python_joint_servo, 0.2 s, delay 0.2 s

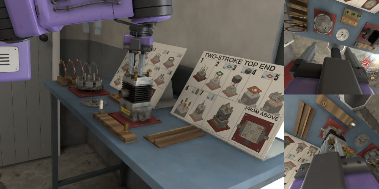R joints 105 44 80 105 -46 -107 -126, 484 -150 196, 0 0 -100, -64 77 0, 22. L joints 155 28 30 100 -11 -87 58, 488 204 304, 0 0 -100, 0 -100 0, 94. Torso joints 781. Base. Camera -61 -867 371, 61 75 -28, 79 -61 8
right.servo_j([1.834, 0.766, 1.398, 1.837, -0.795, -1.859, -2.194])
right.gripper.move(0.022)
left.servo_j([2.710, 0.482, 0.531, 1.747, -0.200, -1.521, 1.020])
left.gripper.move(0.094)
torso.move(0.781)
base.move(0.000, 0.000, 0.000)

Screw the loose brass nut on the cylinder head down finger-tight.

right.servo_j([1.950, 0.746, 1.260, 1.836, -0.773, -1.752, -1.514])
right.gripper.move(0.000)
left.servo_j([2.708, 0.481, 0.531, 1.745, -0.200, -1.521, 1.020])
